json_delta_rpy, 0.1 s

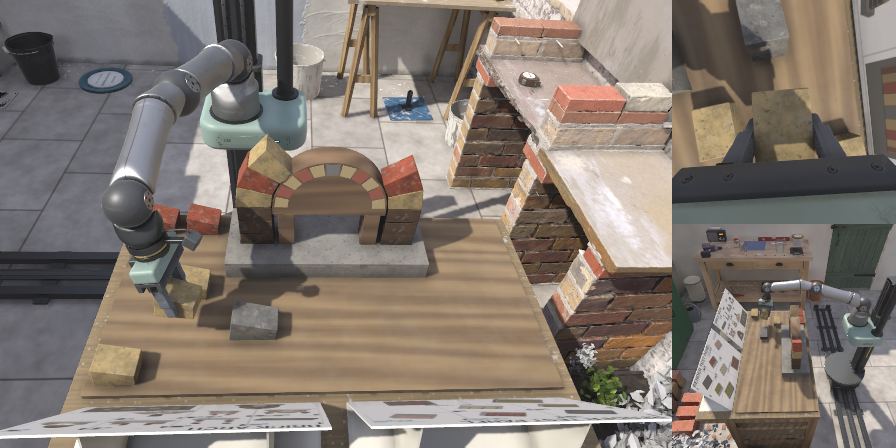R 795 -41 111, 14 21 -97, 98 -13 11, 56. Base. Camera 1344 181 858, -71 9 -70, 6 100 7

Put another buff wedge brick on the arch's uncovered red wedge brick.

{"arm": {"position": {"x": -7.2, "y": 13.2, "z": 20.8}, "rotation": {"roll": 1.3, "pitch": 1.9, "yaw": -7.1}, "grip": 0.42}}
